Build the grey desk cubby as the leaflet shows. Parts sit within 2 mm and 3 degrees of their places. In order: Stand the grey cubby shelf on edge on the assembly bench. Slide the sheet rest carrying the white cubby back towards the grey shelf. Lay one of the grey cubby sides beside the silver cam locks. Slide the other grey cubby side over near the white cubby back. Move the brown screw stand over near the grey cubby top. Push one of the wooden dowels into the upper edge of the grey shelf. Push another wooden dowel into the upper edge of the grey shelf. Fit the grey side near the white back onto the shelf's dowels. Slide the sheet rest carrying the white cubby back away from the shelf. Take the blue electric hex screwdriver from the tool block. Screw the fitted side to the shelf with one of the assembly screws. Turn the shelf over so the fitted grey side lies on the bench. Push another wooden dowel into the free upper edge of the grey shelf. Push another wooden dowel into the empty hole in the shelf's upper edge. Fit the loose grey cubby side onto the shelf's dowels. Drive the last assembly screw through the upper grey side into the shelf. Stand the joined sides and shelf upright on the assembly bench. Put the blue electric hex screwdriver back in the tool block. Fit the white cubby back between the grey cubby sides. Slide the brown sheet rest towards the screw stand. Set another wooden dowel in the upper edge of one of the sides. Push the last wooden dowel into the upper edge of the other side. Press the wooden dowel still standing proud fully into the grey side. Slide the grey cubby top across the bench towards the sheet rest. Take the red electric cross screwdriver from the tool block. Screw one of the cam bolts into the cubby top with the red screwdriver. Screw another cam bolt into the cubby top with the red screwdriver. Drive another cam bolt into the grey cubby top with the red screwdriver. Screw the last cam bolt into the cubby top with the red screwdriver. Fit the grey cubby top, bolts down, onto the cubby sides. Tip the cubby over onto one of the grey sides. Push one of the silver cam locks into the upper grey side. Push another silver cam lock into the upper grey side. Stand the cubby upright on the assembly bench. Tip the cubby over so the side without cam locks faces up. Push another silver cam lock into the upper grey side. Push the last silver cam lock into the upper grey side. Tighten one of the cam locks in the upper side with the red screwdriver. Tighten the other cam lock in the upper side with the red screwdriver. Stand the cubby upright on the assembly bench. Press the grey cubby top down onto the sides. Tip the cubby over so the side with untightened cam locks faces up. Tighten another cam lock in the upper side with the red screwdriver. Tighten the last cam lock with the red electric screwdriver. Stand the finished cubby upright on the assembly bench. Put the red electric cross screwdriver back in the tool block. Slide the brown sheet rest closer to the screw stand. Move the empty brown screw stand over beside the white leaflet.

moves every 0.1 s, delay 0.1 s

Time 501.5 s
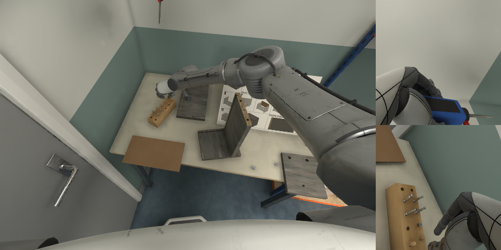C556 R471670407495591542401500490005t516535634i517566635m507547580r489543572e549574337 L479548418437575521488518402035t514476633i524425636m506425636r488428632e446502320 E495556

hold
hold
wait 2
R499497495
hold
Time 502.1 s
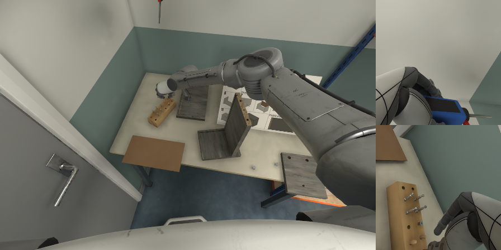C556 R471671407496591542401500490005t516535634i517566635m507547580r489543572e548575337 L479548418437575521488518402035t514476633i524425636m506425636r488428632e446502320 E495556

R499497495
hold
hold
R504507496
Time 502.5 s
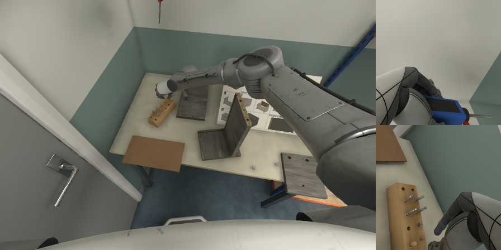C556 R471670406496591542400500490005t516535634i517566635m507547580r489543572e548574337 L479548418437575521488518402035t514476633i524425636m506425636r488428632e446502320 E495556

R507516495
R507519494
R505514496501500499500
R503510496
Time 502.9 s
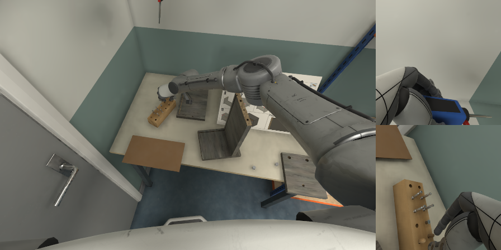C556 R473676406495591542401500490005t516535634i517566635m507547580r489543572e548580335 L479548418437575521488518402035t514476633i524425636m506425636r488428632e446502320 E495556

R501507496
R501507496
R500506497
R501503497
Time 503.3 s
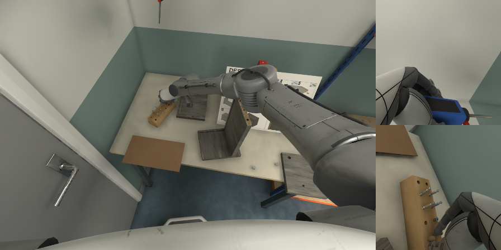C556 R473681406496591542401501490005t516535634i517566635m507547580r489543572e547585333 L479548418437575521488518402035t514476633i524425636m506425636r488428632e446502320 E495556

hold
hold
hold
Rt501504500i500498501
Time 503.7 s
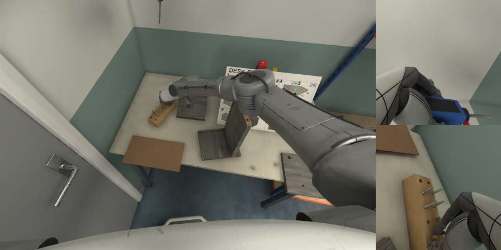C556 R474682406496591542401501490005t516535634i517566635m507547580r489543572e546587332 L479548418437575521488518402035t514476633i524425636m506425636r488428632e446502321 E495556

Rt501506500i500497501
Ri501496500
Rt501505500i501493500
Rt501504500
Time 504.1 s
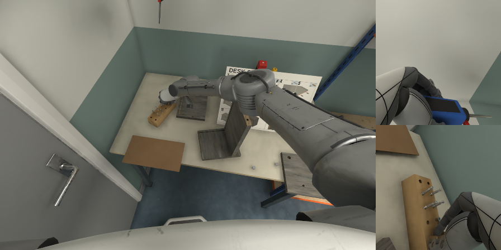C556 R474682406496591542401500490000t517540634i517564636m507547580r489543572e546587332 L479548418437575521488518402035t514476633i524425636m506425636r488428632e446502321 E495556

R501499497t500501500
Rt500505498i501494497r500500499
Rt501509497i502490496m500500497r500500497
Rt501510497
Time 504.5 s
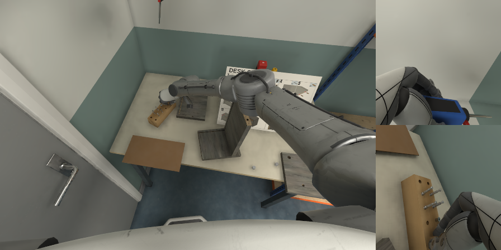C556 R473682406496591542401500490000t517541635i517562637m507547580r489543571e546587332 L479548418437575521488518402035t514476633i524425636m506425636r488428632e446503321 E495556

Rt501509497i502489496m500500496r500500497
Rt501509497m500500497r500500497
Rt501509497m500500497r500500497
Rt501508498i502489497m500500497r500500497
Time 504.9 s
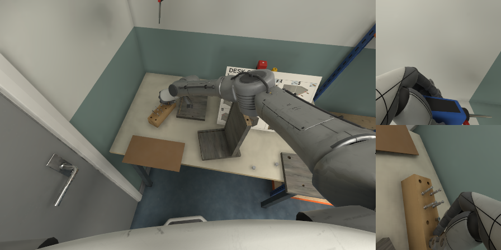C556 R473682406496591542401500490000t517542634i517561636m507547576r489543567e546587332 L479548418437575521488518402035t514476633i524425636m506425636r488428632e446503321 E495556

hold
Rt501509497m500500497r500501497
hold
R501497497t501509497m500500497r500501497
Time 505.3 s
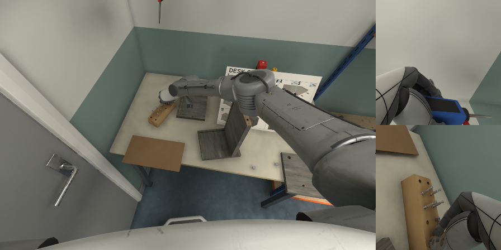C556 R473682406496591542401500490000t517542635i517561636m507547572r489544564e546587332 L479548418437575521488518402035t514476633i524425636m506425636r488428632e446503321 E495556

R501492497
R501487497t501509497m500501497r500501498
R501483497t501506498i501492497r500502499e503484507
R502477495500501501500t500504499i500494498m500500501r500501501
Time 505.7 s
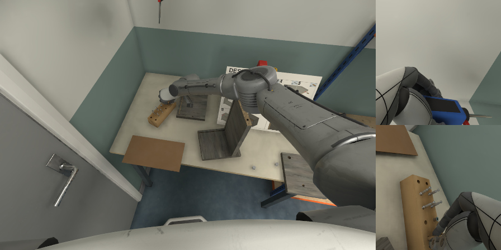C556 R474680406496591542401501490000t517542634i518561636m507548569r489545561e548584333 L479548418437575521488518402035t514476633i524425636m506425636r488428632e446502320 E495556

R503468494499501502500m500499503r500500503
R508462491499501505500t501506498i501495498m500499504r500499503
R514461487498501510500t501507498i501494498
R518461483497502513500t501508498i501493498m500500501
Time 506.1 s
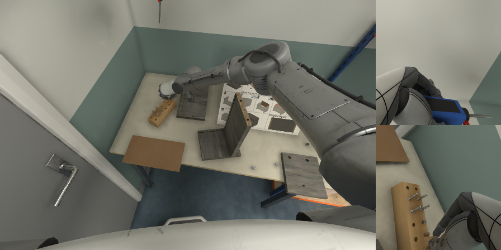C556 R475669405494591542400497491000t517541635i517561636m507547571r489545563e553569339 L479548418437575521488518402035t514476633i524425636m506425636r488428632e447502320 E495556

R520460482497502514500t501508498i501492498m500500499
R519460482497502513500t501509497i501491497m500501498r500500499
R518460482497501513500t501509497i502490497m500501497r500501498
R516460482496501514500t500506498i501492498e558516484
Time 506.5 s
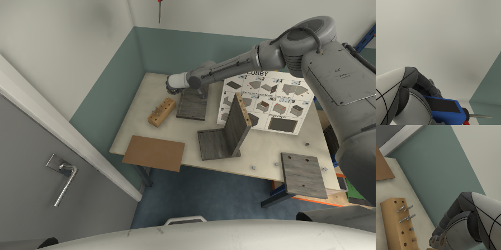C556 R483654400479590539402479495000t518545634i518557635m507548571r489545564e572558340 L479548418437575521488518402035t514476633i524425636m506425636r488428632e446502320 E495556

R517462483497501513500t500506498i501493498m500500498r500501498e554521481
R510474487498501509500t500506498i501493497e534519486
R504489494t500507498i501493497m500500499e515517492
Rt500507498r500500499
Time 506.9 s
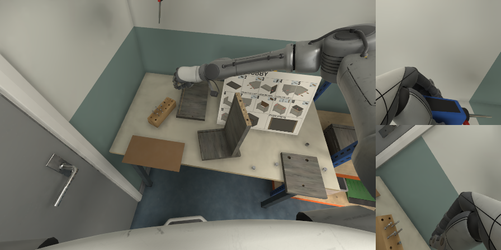C556 R489640395465587536407463498000t518545634i518556635m507548569r489546561e591560335 L479548418437575521488518402035t514476633i524425636m506425636r488428632e446502321 E495556

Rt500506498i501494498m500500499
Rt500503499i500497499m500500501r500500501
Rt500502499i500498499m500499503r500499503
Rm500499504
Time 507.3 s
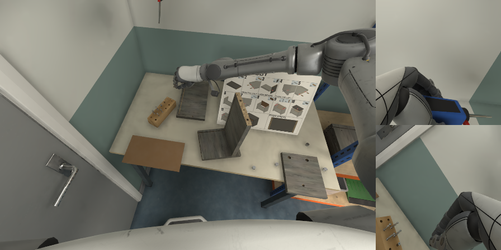C556 R489640394464587535407462498000t518545634i518557635m507548568r489546560e593561334 L479548418437575521488518402035t514476633i524425636m506425636r488428632e446502320 E495556

R498501499500500499500t500502499m500500502r500499503 L499498497
R493511505501499495500t500498500i500501500m500500502r500499503
R487523512502499491500t499493500i499507500m500501504r500499506
R483532517503498488500t499491501i499509501m500501505r500499506
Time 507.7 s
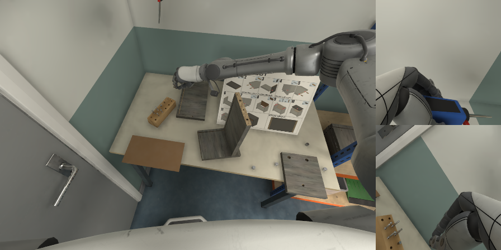C556 R488642396466587535406465498000t517544634i518558635m507548572r489545565e590562335 L479548418437575521488518402035t514476633i524425636m506425636r488428632e446502321 E495556

R482536520504498486500r500499505
R483537520504498485500m500500502e448523505
R483534519504498486500m500500502e446524501
R486530516504498488500
